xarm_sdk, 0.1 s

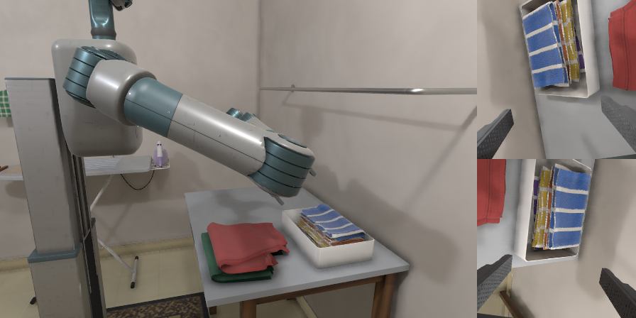R 607 -109 1077, 64 1 -77, 77 0 64, 128. L 606 89 1077, 64 1 -77, -77 -1 -64, 128. Base. Camera 219 -937 1392, 22 94 -24, 97 -23 0
right.set_servo_cartesian([606.9, -109.3, 1077.4, 140.3, -0.2, 90.4])
right.set_gripper_position(849)
left.set_servo_cartesian([606.5, 89.5, 1076.9, -140.2, -0.1, -89.3])
left.set_gripper_position(850)
base.move(0.0, 0.0, 0.0)

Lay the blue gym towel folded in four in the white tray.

right.set_servo_cartesian([592.9, -110.0, 1088.9, 140.4, -0.2, 90.4])
left.set_servo_cartesian([592.9, 91.9, 1088.4, -140.2, -0.1, -89.2])
base.move(-0.1, 0.0, 0.0)
